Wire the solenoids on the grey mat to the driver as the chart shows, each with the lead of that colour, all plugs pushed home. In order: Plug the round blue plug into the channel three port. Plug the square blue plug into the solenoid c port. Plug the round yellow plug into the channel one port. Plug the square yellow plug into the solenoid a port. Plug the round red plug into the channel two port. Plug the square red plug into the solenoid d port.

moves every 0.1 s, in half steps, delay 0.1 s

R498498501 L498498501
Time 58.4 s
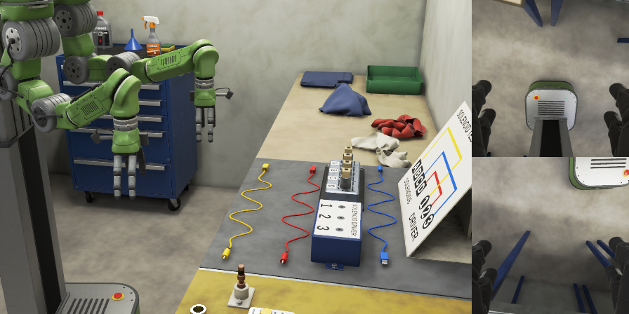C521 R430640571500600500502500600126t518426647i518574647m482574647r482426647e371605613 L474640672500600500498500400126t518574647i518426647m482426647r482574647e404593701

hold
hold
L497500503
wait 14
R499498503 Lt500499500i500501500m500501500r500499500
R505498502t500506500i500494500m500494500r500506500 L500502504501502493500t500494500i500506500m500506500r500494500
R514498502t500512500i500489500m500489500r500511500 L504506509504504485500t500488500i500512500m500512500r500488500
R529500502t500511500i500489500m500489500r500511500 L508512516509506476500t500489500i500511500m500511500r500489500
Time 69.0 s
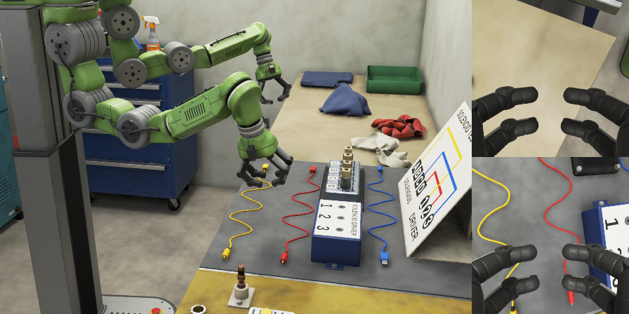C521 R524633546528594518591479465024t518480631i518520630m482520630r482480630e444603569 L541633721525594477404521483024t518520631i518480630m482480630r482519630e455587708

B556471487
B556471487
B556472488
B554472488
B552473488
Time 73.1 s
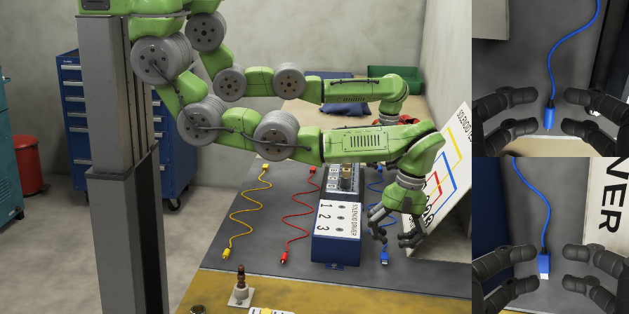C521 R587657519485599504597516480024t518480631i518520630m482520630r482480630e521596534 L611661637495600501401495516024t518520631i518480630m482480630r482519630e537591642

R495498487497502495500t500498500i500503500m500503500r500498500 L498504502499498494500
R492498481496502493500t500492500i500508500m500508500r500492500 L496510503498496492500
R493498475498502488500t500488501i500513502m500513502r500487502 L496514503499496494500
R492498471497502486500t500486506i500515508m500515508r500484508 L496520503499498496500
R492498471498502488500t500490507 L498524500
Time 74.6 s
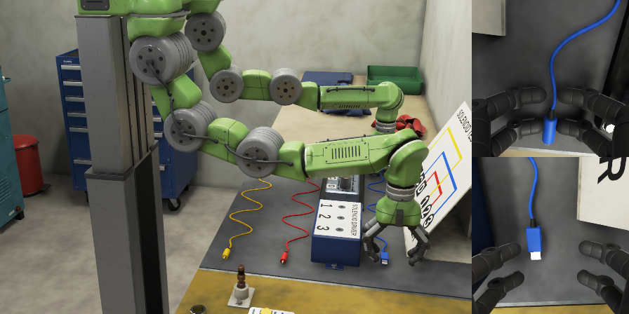C521 R586661508500600499597499476060t518462638i518538638m482538638r482462638e512605532 L612667638500600500401500513007t518513630i518490630m482486630r482514630e535596642

R496522501 Lt500496500i500505500
R496518501t500502498i500498497m500498497r500503497 Li500504500
R498512500t500503499i500495499m500495499r500505499 Lt500496500i500505500
R498508502t500510498i500485497m500485497r500515497
R498508502t500520493i500472490m500472490r500528490 Lt500496500i500505500
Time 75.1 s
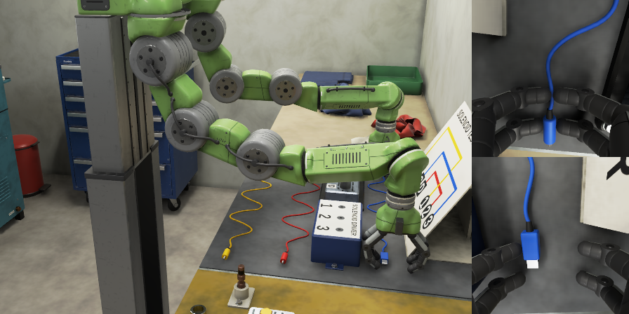C521 R586665508500600499597500476054t518465637i518534637m482534637r482465637e512606532 L612667638500600500401500513000t518509631i518493631m482485630r482514630e535596643

R500510502t500523491i500470487m500470487r500531487 Lt500500499i500502499m500501500r500499500
R500508500t500522487i500472475m500472475r500528475 Lt500491493i500515489m500515492r500486492
R500502500t500487500i500519502m500519502r500481502 Lt500482486i500527477m500527481r500474481
R498500500t500483501i500524503 Lt500477481i500533468m500532472r500468473
Rt500481502i500528505r500477508 Li500531471m500531474r500470475
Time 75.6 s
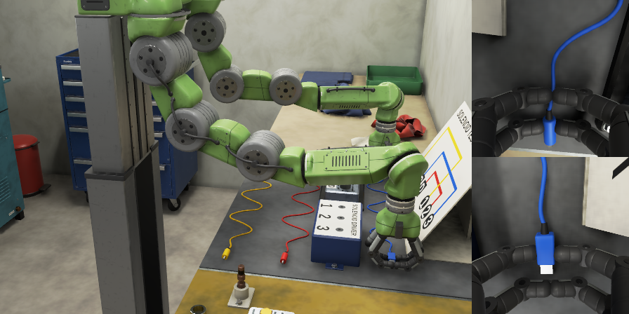C521 R586667508500600499597500476023t518478630i518517627m482514626r482486626e512607532 L612667638500600500401500513000t518506628i518497628m482488628r482511628e535596643

Rt500491501i500511502 Lt500480484r500470476
Ri500496500m500496500r500504500 Li500530473m500531476
Rt500507500i500485500m500488500r500512500
Rt500513500m500488500r500512500
Ri500488500m500493500r500510500 Li500530472
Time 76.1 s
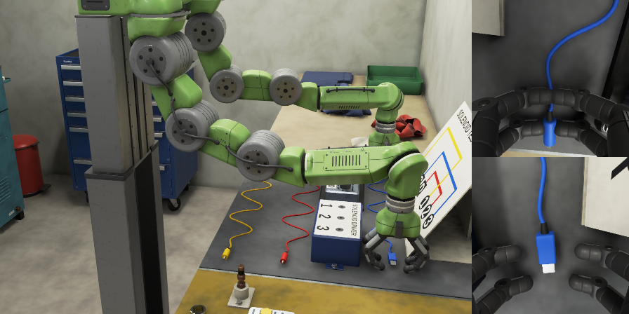C521 R586667508500600499597500476036t518472631i518524631m482520631r482480631e512607532 L612667638500600500401500513000t518505628i518496628m482488628r482511627e535596643

Rt500510500i500495500m500495500r500505500
Rt500508500i500495500m500496500r500503500
Rt500502500i500499500m500499500
Rt500505496i500484492m500484492r500515492
Rt500514490i500471481m500473481r500527481
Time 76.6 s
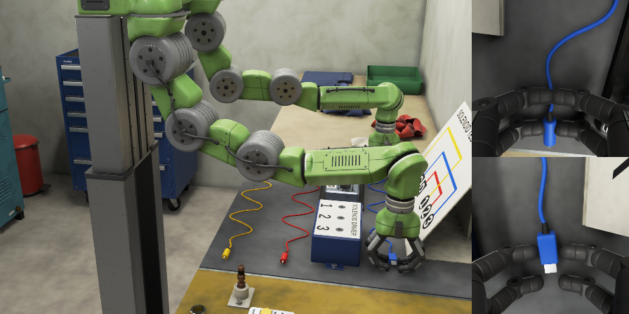C521 R586667508500600499597500476019t518482630i518517630m482515631r482486630e512607532 L612667638500600500401500513000t518505628i518496628m482488628r482511627e535596643

Rt500520486i500467475m500468474r500532474
Rt500516490i500475483m500479485r500522485
R497498495t500515491i500478486m500481489r500519489
R493498485t500511494i500482490m500486493r500514493
R489498476t500507497i500487494m500491496r500509496
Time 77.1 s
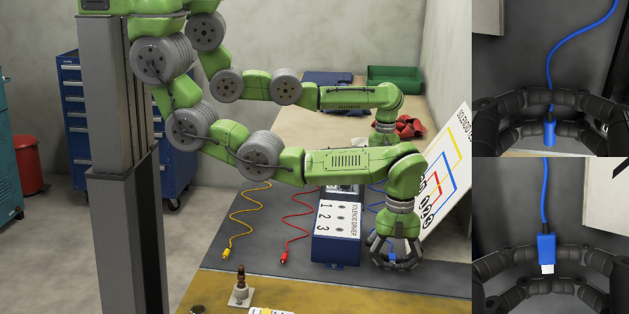C521 R586667507500600499597499476012t519484629i518512629m482506628r482495627e512607531 L612667638500600500401500513000t518505628i518496628m482488628r482511627e535596643

R488498470t500502499i500493497m500497499r500503499
R487498468t500500499i500496498m500499500r500500501
R488498470i500498499m500500501r500499501
R491498475t500501499m500501500
R492498483t500501500i500499500
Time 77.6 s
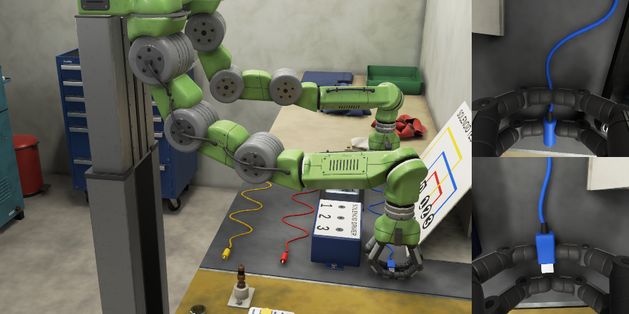C521 R583667499500600499597499476014t519482630i518512630m482508630r482494629e511607528 L612667638500600500401500513000t518505628i518496628m482488628r482511627e535596643

R494498491i500499500
Rt500499500i500500499
Ri500501500m500501500r500499500
Rt500498500i500502500r500498500
Rt500497500i500503500m500502500r500497500
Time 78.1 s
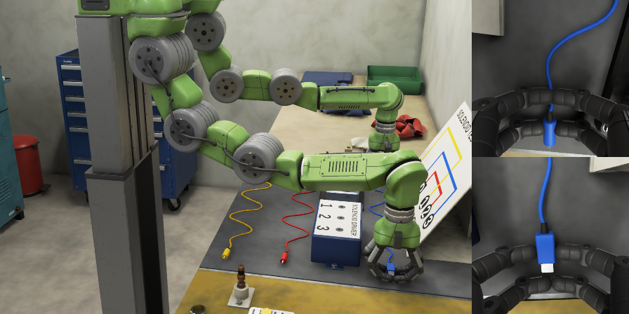C521 R583667497500600499597499476017t519480630i518513630m482509629r482492629e511607527 L612667638500600500401500513000t518505628i518496628m482488628r482511627e535596643

Rt500495500i500506500m500507500r500492500
Rt500498500i500506500m500510501r500489501
Rt500501500
Rt500503500r500494501
Rm500503500
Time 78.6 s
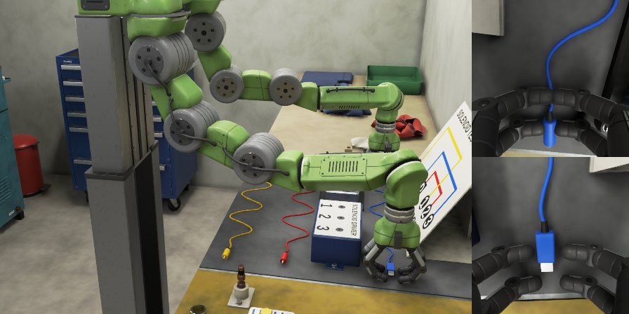C521 R583667497500600499597499476025t519478630i518519630m482519630r482482630e511607527 L612667638500600500401500513000t518505628i518496628m482488628r482511627e535596643

hold
Rm500501500r500499500
R499494504
R499490506
R500486510
R501482516
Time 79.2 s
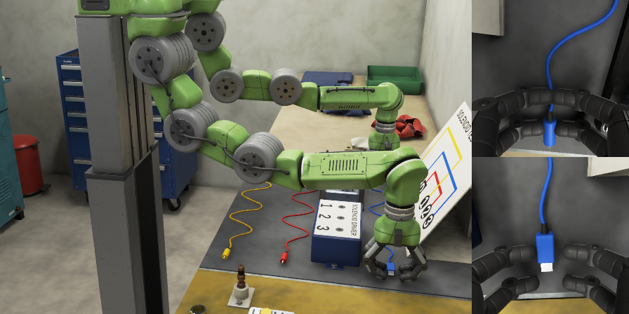C521 R583665499500600499597499476024t519479630i518520630m482520630r482480631e511607528 L612667638500600500401500513000t518505628i518496628m482488628r482511627e535596643

R503484522
R505488525
R506490529
R506490529
R503492526
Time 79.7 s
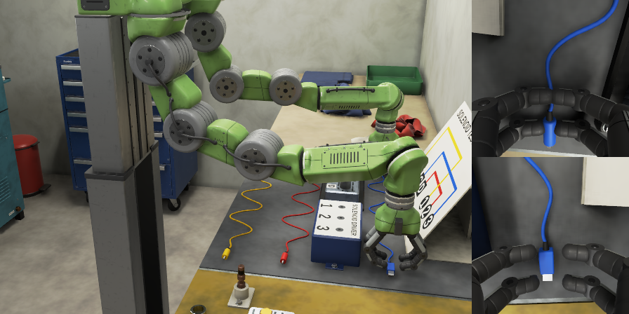C521 R585662505500600499597499476024t519479630i518520630m482520630r482480631e511606531 L612667638500600500401500513000t518505628i518496628m482488628r482511627e535596643

R502496518
R500498510
hold
hold
hold
R496500501502500500500
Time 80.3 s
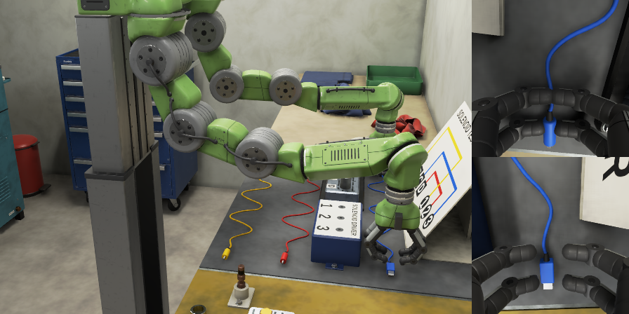C521 R585662508500600499597499476024t519479630i518520630m482520630r482480631e511605532 L612667638500600500401500513000t518505628i518496628m482488628r482511627e535596643

R494502501
R493506504
R493510504500498502500
R496518503
R496524503
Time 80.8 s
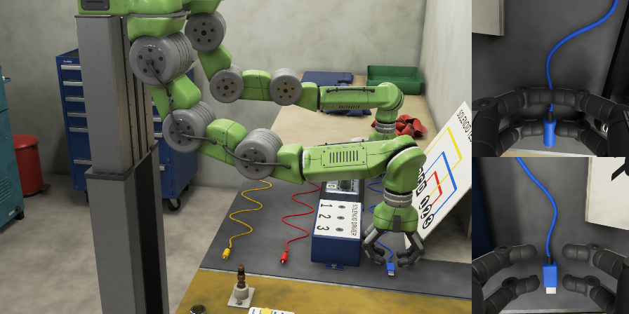C521 R584664508499600500597501477024t519480630i518520630m482520630r482480630e511606532 L612667638500600500401500513000t518505628i518496628m482488628r482511627e535596643

R496520501
R498514500
R498508500
Ri500501501
Rt500501501
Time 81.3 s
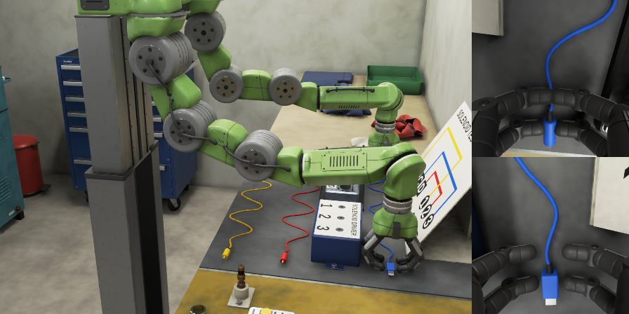C521 R584667508499600500597501477024t519480630i518519630m482520630r482480630e511607532 L611667638500600500401500513000t518505628i518496628m482488628r482511627e535596643

Rt500503501i500498501m500498501r500502501
Rt500505501i500496501m500496501r500504501
Rt500505500r500505500
Rt500504500i500495500m500495500r500505500
Rt500503500i500495500m500495500r500505500
Rt500503500i500495500m500495500r500505500
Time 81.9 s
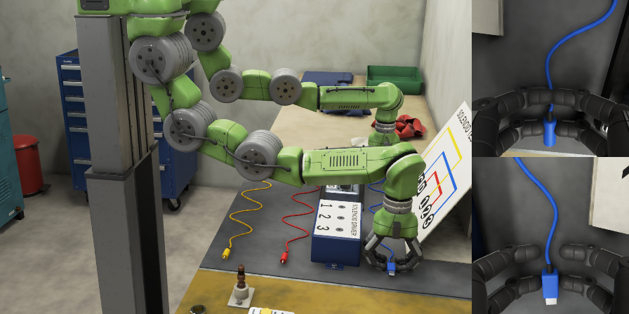C521 R585667508500600500597500477013t519485631i518515630m482516631r482485631e511607532 L611667638500600500401500513000t518505628i518496628m482488628r482511627e535596643

Rt500503500i500495500m500501500r500499500
Rt500503500i500495500m500501500r500499500
Rt500503500i500495500
Rt500503500i500495500
Rt500503500i500495500
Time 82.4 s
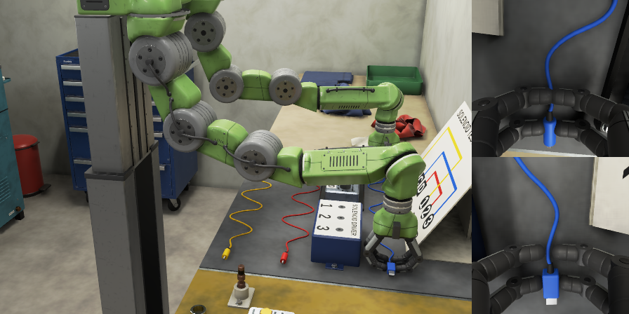C521 R585667508500600500597500477003t519489630i518508630m482516630r482485630e511607532 L611667638500600500401500513000t518505628i518496628m482488628r482511627e535596643

R496506501t500503500i500495500
Rt500504500i500495500
R496506501500500500500i500495500
Rt500504500i500495500
Rt500504497i500493496m500493497r500507497
Rt500513490i500479484m500479487r500521487
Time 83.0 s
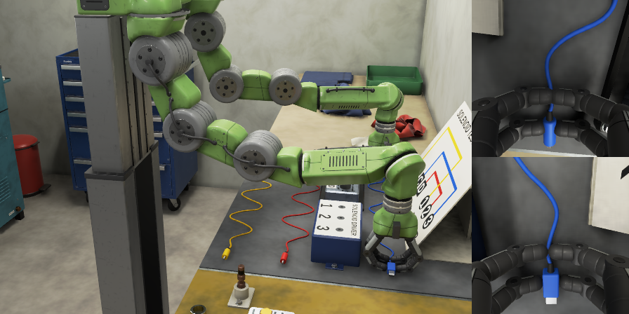C521 R585667508500600500597500477000t519491631i518506631m482516630r482485630e511607532 L611667638500600500401500513000t518505628i518496628m482488628r482511627e535596643

Rt500521482i500470471m500469476r500531476
Rt500522481i500468468m500468472r500532472
Ri500469470m500468473r500533473
Rt499521483i500470471
Rt499520484
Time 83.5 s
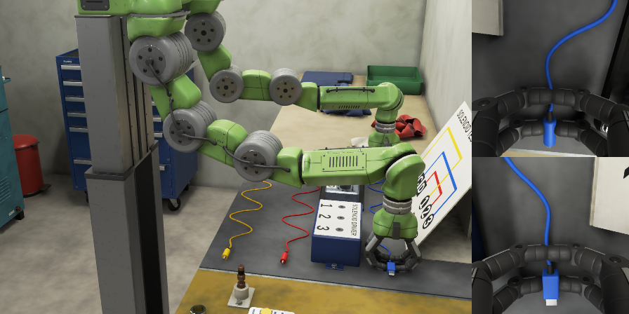C521 R585667508500600500597500477000t519494628i518502628m482514629r482486629e511607532 L611667638500600500401500513000t518505628i518496628m482488628r482511627e535596643

R496504501
hold
Rm500467473
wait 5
R496496501 L498494500
R496486501 L498482500
R498468502502502498500 L498464500502498498500
R499452504503504493500 L499448504503496495500
R502440512507506486500 L502430512504490489500e488490502
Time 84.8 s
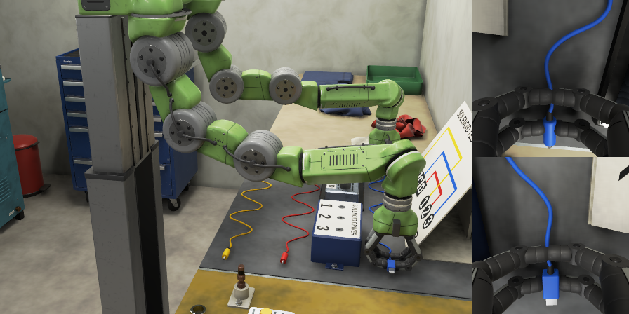C521 R585663509501600501597499476000t518494629i518503629m482514629r482486629e510606532 L612663638501600500401501512000t518505628i518496628m482488628r482511627e533594642

R511432522512510477500 L509412523503482483500
R522430538515514464500 L516404536503472477500
R530432555519514455500 L522400546502464471500
R535432570522512448500 L524398556500460469500r500469476
R538434582523512446500 L523400563497458468500
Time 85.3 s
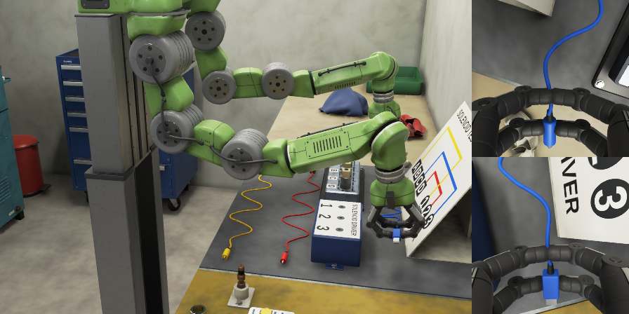C521 R591645519531594512590475465000t518494629i518503629m482514629r482486629e500609535 L617639647520598505403521489000t518505628i518496628m482488628r482511627e527590645

R535440591525508446500 L522400565495456466500m500531475
R532444595527506445500 L518400566493454467500
R526450597529504445500 L512398567489454466500
R519454600531502444500 L508400566486456464500
R511460602531502444500e462524516 L506398566484458462500e488496521
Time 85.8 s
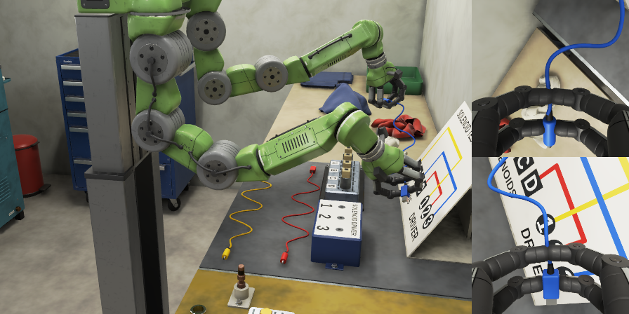C521 R601629544572563528567446449000t518494629i518503629m482514629r482486629e484620543 L622612665546588512426545450000t518505628i518496628m482488628r482511628e522586651

R503466604534502446500e464514516 L503400565480460463500e497506523
R494474606536504449500e460510514 L502408557478466466500e499504523
R485482603537504451500 L502422549481474469500
R476488601538506455500 L501444535485482477500
R469496596539506461500 L500464520489490486500
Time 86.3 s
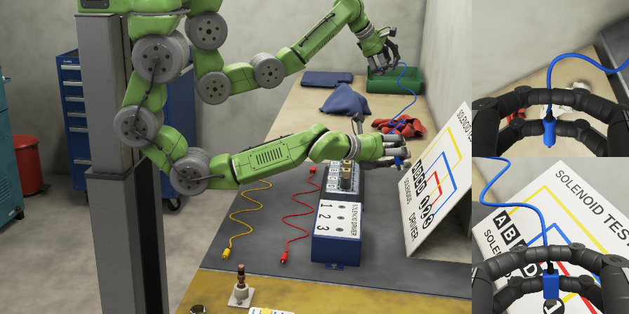C521 R601619575592511538537443427000t518494629i518503629m482514629r482486629e467626549 L624587681567573515463550422000t518505628i518496628m482488628r482511628e521586657

R462504590541508469500 L500480508494496493500
R458510582540512475500
R458512572535514482500e480522500
R458512562532514489500 L496498499502500500500
R455506557533518493500 L496498499
